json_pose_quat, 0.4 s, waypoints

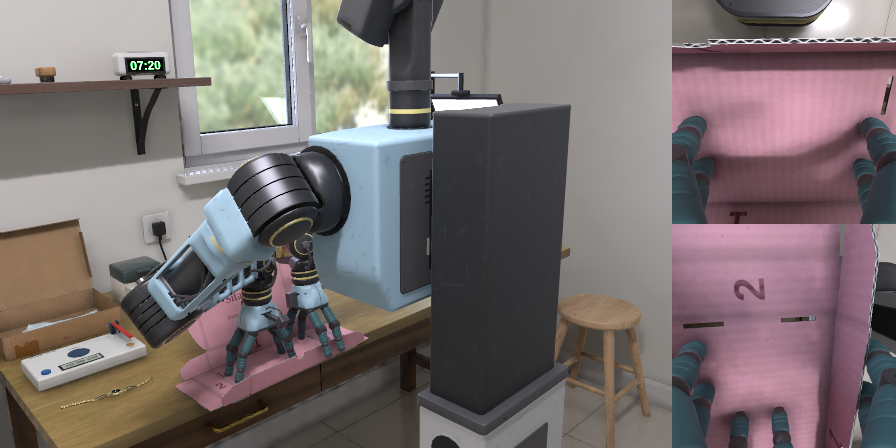R 390 -84 22, -13 0 -99, -99 0 13, 112, tips 19 -66 131, 19 66 131, -19 67 131, -19 -66 131. L 411 39 13, 0 0 -100, 0 100 0, 112, tips 18 66 131, 19 -67 131, -19 -67 131, -19 66 131. Base. Camera -535 673 584, 72 -65 -25, -67 -74 -3
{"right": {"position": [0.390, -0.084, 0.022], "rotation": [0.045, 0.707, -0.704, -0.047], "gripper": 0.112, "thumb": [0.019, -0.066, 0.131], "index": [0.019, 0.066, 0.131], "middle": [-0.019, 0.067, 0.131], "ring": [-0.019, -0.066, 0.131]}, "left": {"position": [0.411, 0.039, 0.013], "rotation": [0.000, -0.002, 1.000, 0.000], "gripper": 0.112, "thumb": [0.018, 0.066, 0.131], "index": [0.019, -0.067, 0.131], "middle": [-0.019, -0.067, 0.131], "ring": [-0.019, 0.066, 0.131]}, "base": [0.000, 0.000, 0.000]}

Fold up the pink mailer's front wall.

{"right": {"position": [0.390, -0.085, 0.013], "rotation": [0.061, 0.708, -0.701, -0.061], "thumb": [0.018, -0.064, 0.132], "index": [0.019, 0.065, 0.132], "middle": [-0.019, 0.064, 0.132], "ring": [-0.019, -0.065, 0.131]}, "left": {"position": [0.411, 0.040, 0.011], "rotation": [-0.005, 0.004, 1.000, 0.000], "gripper": 0.100, "thumb": [0.018, 0.063, 0.133], "index": [0.019, -0.060, 0.134], "middle": [-0.019, -0.063, 0.133], "ring": [-0.019, 0.058, 0.133]}}
